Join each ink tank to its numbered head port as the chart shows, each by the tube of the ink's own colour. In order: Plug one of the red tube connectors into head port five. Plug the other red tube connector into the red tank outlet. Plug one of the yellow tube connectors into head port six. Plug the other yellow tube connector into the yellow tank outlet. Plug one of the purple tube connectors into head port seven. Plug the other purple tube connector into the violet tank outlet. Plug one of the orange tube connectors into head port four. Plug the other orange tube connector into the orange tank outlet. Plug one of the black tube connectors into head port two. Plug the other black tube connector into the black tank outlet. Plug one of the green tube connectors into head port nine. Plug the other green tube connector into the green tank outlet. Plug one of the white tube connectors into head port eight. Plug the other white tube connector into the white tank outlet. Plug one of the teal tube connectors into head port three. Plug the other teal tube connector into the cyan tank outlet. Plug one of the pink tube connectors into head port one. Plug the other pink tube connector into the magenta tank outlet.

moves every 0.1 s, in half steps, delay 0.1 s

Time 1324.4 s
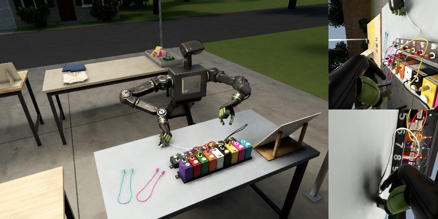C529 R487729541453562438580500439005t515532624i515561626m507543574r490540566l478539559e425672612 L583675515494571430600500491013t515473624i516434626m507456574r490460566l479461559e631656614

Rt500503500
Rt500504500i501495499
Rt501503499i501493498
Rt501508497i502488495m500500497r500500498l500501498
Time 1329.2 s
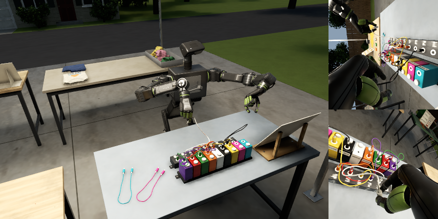C529 R532678534505600500506500400002t515534624i516557626m507545564r490542557l478542552e459655582 L624666531493571430600500490013t515473624i516434626m507456574r490460566l479461559e653656629

R529510485498524473500
R531510486498524473500
R529510487496524474500
R529510487495524474500
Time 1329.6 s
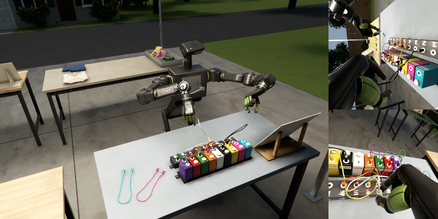C529 R540680530526597497488500401002t515534624i516557626m507545564r490542557l478542552e462659581 L624666531493571430600500490013t515473624i516434626m507456574r490460566l479461559e653656629

R529508487494524472500e513512495
R530510489492524473500 Le498498501
R530510489492524473500
R530508489490522474500
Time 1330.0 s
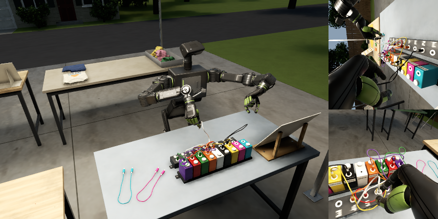C529 R547683526543589486470499405002t515534624i516557626m507545564r490542557l478542552e464662580 L624666531493571430600500490013t515473624i516434626m507456574r490460566l479461559e652656629

R528512489492522478500
R524508491490520480500
R518506496492514486500
R506502500
